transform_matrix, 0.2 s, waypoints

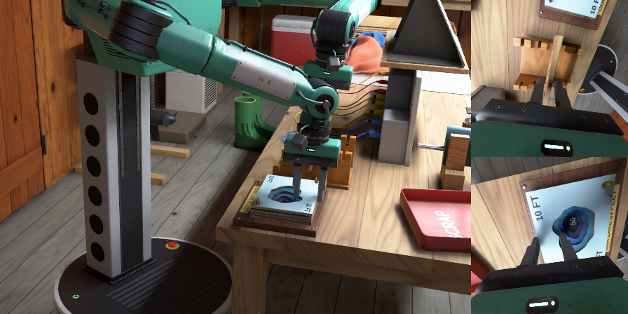R 655 -151 47, 1 -1 -100, -91 -41 0, 39. L 554 47 153, -6 -3 -100, -91 -42 6, 20. Base. Camera 1295 -1232 612, -57 74 -37, 78 62 4
right matrix: 0.409 -0.913 0.006 0.655 -0.913 -0.409 -0.009 -0.151 0.011 -0.002 -1.000 0.047; gripper: 0.039
left matrix: 0.420 -0.906 -0.057 0.554 -0.907 -0.419 -0.030 0.047 0.003 0.064 -0.998 0.153; gripper: 0.020
base: 0.000 0.000 0.000

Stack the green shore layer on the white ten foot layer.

right matrix: 0.409 -0.913 0.005 0.655 -0.913 -0.409 -0.008 -0.151 0.009 -0.002 -1.000 0.047; gripper: 0.029
left matrix: 0.412 -0.910 -0.053 0.554 -0.911 -0.412 -0.022 0.047 -0.002 0.057 -0.998 0.153; gripper: 0.000
